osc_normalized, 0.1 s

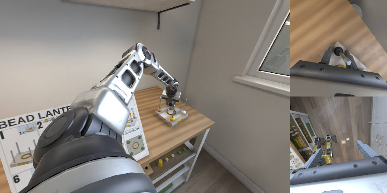R 305 -352 446, 0 0 -100, 0 -100 0, 110. L 542 548 47, 32 25 -91, 62 -79 0, 39. Base. Head 62 30. Camera 83 80 466, 41 77 -50, 88 -47 0

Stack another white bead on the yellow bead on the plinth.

[0.000, 0.000, 0.000, 0.000, 0.000, 0.000, -1.00, 0.000, 0.000, 0.042, 0.000, 0.000, 0.000, 0.29, 0.000, 0.000, 0.000, 0.000, 0.000]
